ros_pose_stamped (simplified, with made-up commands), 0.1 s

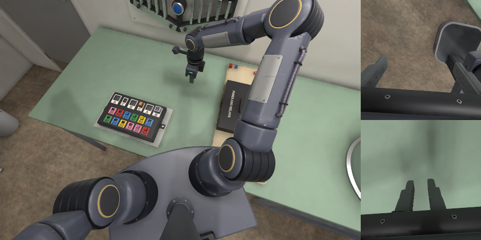R 507 -204 95, 0 0 -100, 84 -54 0, 22. L 172 460 356, 0 0 -100, 10 -99 0, 110. Base. Head -15 66. Camera 29 -15 744, 39 -10 -91, -26 -97 0
right_pose: {position: {x: 0.5068, y: -0.2043, z: 0.0953}, orientation: {x: -0.877, y: -0.481, z: -0.001, w: 0.002}}
right_gripper: {position: 0.0217}
left_pose: {position: {x: 0.1716, y: 0.4605, z: 0.3563}, orientation: {x: -0.999, y: -0.051, z: 0.000, w: 0.000}}
left_gripper: {position: 0.1100}
base: {forward: 0.0000, left: 0.0000, turn_left: 0.000}
head: {pan: -0.260, tilt: 1.153}

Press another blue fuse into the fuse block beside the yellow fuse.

right_pose: {position: {x: 0.5233, y: -0.2690, z: 0.0897}, orientation: {x: -0.938, y: -0.348, z: 0.000, w: 0.002}}
left_pose: {position: {x: 0.1716, y: 0.4605, z: 0.3563}, orientation: {x: -0.999, y: -0.051, z: -0.001, w: 0.001}}
base: {forward: -0.0002, left: 0.0000, turn_left: 0.000}
